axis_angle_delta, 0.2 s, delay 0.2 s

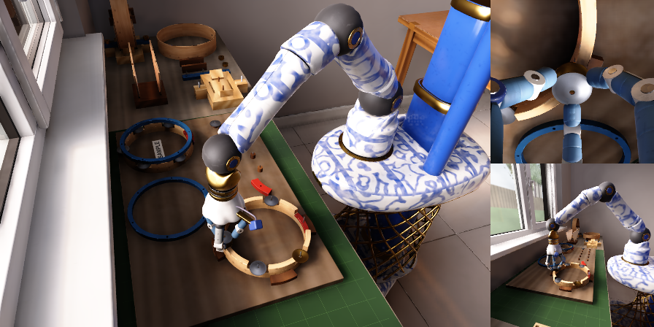R 549 195 71, 0 0 -100, 100 3 0, 33, tips 0 -25 146, 20 12 147, -22 12 146. Base. Camera 667 697 758, -23 -71 -67, -95 30 1

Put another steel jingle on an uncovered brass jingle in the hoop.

position: 0.0 -0.1 -0.4; gripper: 1.8; thumb: 0.0 0.3 -0.1; index: -0.4 -0.2 -0.1; middle: 0.4 -0.2 -0.1
base: 0.0 0.0 0.0
